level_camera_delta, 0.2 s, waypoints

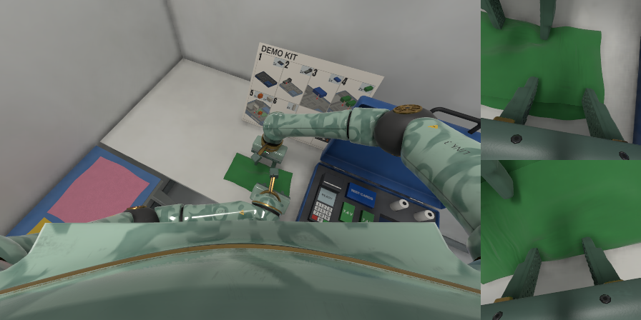R 91 655 311, -7 99 -15, -89 0 45, 52. L 114 641 206, 25 82 51, 89 1 -45, 56. Base. Head 0 63. Camera 670, 0 89 45, 100 0 0

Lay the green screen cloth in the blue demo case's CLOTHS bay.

R500502500500500500500 L470487503500502500506 B500500500
